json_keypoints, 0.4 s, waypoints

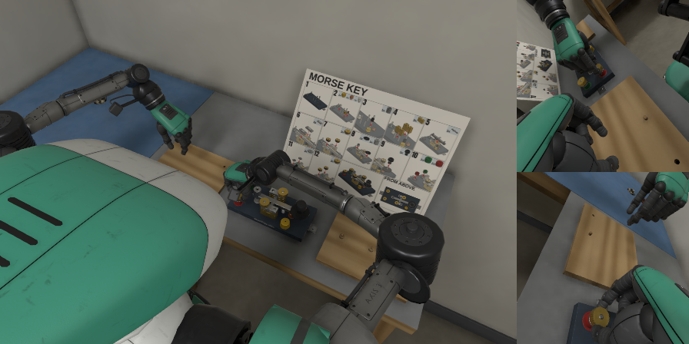R 461 85 47, 0 0 -100, 31 95 0, 8, tips 11 31 124, 16 64 126, 7 45 63, -10 43 56, -22 42 50. L 501 300 93, 0 0 -100, 6 100 0, 15, tips 15 -25 124, 15 -68 126, 6 -43 74, -10 -40 66, -21 -39 59. Base. Camera -45 -220 849, 58 28 -77, 44 -90 1
{"right": {"points": [460.5, 85.2, 167.2, 456.4, 72.1, 47.1, 465.2, 98.9, 47.2], "thumb": [11.4, 31.1, 123.8], "index": [16.1, 63.8, 125.6], "middle": [6.8, 44.8, 62.8], "ring": [-10.0, 42.8, 56.0], "little": [-21.8, 41.9, 50.4]}, "left": {"points": [501.1, 299.9, 213.5, 502.0, 318.1, 93.6, 499.8, 282.7, 93.4], "thumb": [14.7, -25.4, 124.4], "index": [14.9, -68.5, 125.6], "middle": [6.4, -43.1, 74.0], "ring": [-10.1, -40.0, 65.9], "little": [-21.1, -39.5, 59.0]}, "base": [0.0, 0.0, 0.000]}

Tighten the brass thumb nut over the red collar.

{"right": {"points": [460.9, 85.4, 167.9, 457.1, 76.5, 47.8, 465.0, 94.9, 47.9], "thumb": [21.9, 69.0, 104.8], "index": [23.6, 22.9, 103.8], "middle": [6.8, 44.9, 62.7], "ring": [-10.1, 43.0, 55.9], "little": [-21.5, 41.9, 50.3]}, "left": {"points": [501.8, 299.9, 213.3, 502.6, 318.0, 93.4, 500.5, 282.9, 93.2], "thumb": [14.6, -25.2, 124.4], "index": [14.7, -68.3, 125.6], "middle": [6.3, -43.2, 74.2], "ring": [-10.1, -39.7, 65.2], "little": [-20.9, -39.5, 59.1]}, "base": [0.1, 0.0, 0.000]}
